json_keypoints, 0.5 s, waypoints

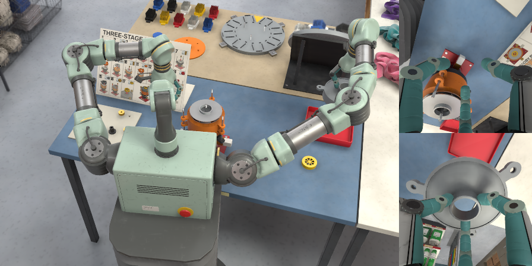R 460 -570 1145, 0 0 -100, -32 -95 0, 43, tips 0 -29 145, 25 14 145, -26 15 145. L 445 83 1041, 0 0 -100, 64 77 0, 57, tips 0 37 146, 31 -18 146, -32 -19 147. Base. Camera -789 -188 2211, 67 8 -74, 11 -99 0
{"right": {"points": [459.2, -569.8, 1265.4, 469.6, -539.7, 1145.5, 449.7, -599.3, 1145.3], "thumb": [0.0, -29.4, 145.0], "index": [24.8, 14.3, 145.2], "middle": [-26.2, 14.9, 145.3]}, "left": {"points": [444.5, 83.1, 1161.5, 469.6, 112.4, 1041.5, 419.9, 53.3, 1041.5], "thumb": [0.0, 36.8, 146.4], "index": [31.3, -17.9, 146.4], "middle": [-31.8, -18.8, 146.8]}, "base": [0.0, 0.0, 0.000]}

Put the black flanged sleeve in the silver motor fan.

{"right": {"points": [459.1, -569.7, 1265.9, 467.2, -546.5, 1146.0, 452.0, -592.3, 1145.8], "thumb": [-1.0, 6.6, 125.0], "index": [-14.2, -9.7, 115.2], "middle": [16.8, -13.0, 108.3]}, "left": {"points": [456.8, 262.2, 1040.7, 481.8, 292.3, 920.8, 431.7, 232.7, 920.6], "thumb": [0.0, 36.4, 146.4], "index": [31.2, -17.8, 145.9], "middle": [-31.6, -18.7, 146.6]}, "base": [0.0, -0.1, 0.000]}
